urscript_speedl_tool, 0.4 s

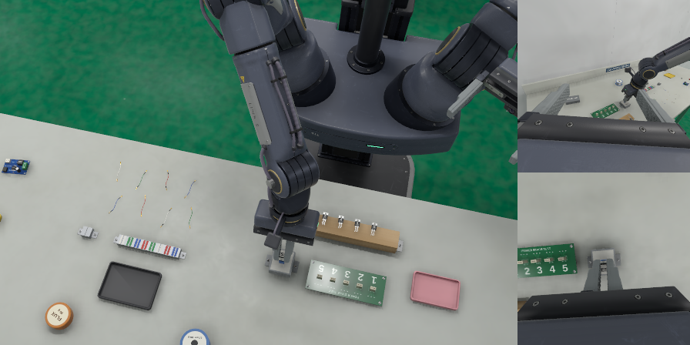R 18 1054 382, -7 96 -28, -97 0 24, 9. L 337 783 484, -73 16 -66, -67 4 74, 110. Camera 1102, -2 88 47, 100 3 0

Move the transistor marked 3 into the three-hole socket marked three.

speedl(in_tool([0.010, -0.011, -0.034, 0.00, 0.00, 0.00]), a=5) # right
rq_move(254) # right
speedl(in_tool([0.000, 0.001, -0.001, 0.00, 0.00, 0.00]), a=5) # left
rq_move(0) # left
